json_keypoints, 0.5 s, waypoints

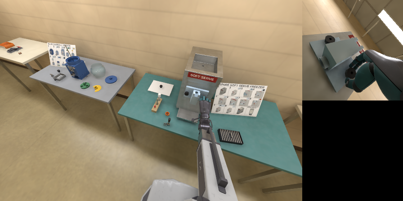R 765 42 271, 99 -6 -13, 14 38 91, 33, tips 15 23 122, 24 71 123, 6 71 123, -9 31 79, -18 32 70. Base. Head 21 48. Camera 27 200 961, 62 24 -75, 36 -93 0
{"arm": {"points": [646.3, 49.0, 286.1, 761.5, 32.2, 246.5, 768.9, 52.6, 295.1], "thumb": [15.1, 23.0, 121.7], "index": [23.7, 70.9, 123.1], "middle": [6.0, 71.5, 122.7], "ring": [-9.0, 30.9, 78.5], "little": [-18.3, 31.9, 70.5]}, "base": [0.0, 0.0, 0.000], "head": [0.370, 0.846]}

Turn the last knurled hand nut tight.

{"arm": {"points": [645.9, 43.6, 287.0, 762.5, 40.1, 254.1, 767.1, 43.6, 287.2], "thumb": [15.7, 32.1, 119.9], "index": [23.0, 63.6, 121.8], "middle": [6.0, 66.3, 121.5], "ring": [-9.0, 30.3, 76.7], "little": [-17.6, 32.0, 69.2]}, "base": [0.0, 0.1, 0.000]}
